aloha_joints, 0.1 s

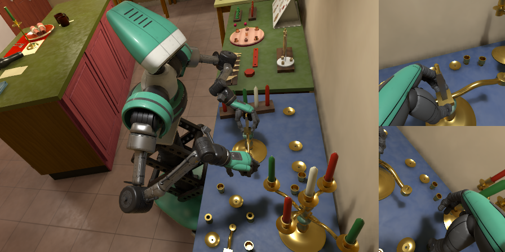R joints -3 59 31 132 74 -86 6, 406 -324 208, -1 3 -100, 94 35 0, 57, tips 15 10 124, 24 82 125, 6 83 125, -10 40 66, -21 40 59. L joints 67 29 -74 130 26 -87 104, 412 -71 159, 7 -46 -88, -99 -11 -2, 26, tips 15 -26 124, 24 -67 126, 6 -67 125, -10 -43 56, -22 -41 51. Torso joints 218. Base. Camera 503 -861 1022, -29 65 -70, 96 20 -22
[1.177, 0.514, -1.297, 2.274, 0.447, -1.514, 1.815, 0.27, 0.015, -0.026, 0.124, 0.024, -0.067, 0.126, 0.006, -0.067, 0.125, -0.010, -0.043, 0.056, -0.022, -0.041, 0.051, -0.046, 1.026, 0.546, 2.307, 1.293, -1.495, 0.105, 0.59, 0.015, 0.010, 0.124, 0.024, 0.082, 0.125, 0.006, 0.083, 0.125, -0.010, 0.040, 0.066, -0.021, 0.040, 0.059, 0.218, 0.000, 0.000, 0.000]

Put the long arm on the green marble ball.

[1.180, 0.508, -1.294, 2.273, 0.451, -1.521, 1.814, 0.28, 0.015, -0.025, 0.124, 0.024, -0.068, 0.126, 0.006, -0.069, 0.125, -0.010, -0.043, 0.056, -0.021, -0.041, 0.051, -0.035, 0.984, 0.564, 2.112, 1.386, -1.482, -0.053, 0.50, 0.015, 0.014, 0.124, 0.023, 0.078, 0.125, 0.006, 0.077, 0.125, -0.010, 0.040, 0.066, -0.022, 0.040, 0.059, 0.218, 0.000, 0.000, 0.000]
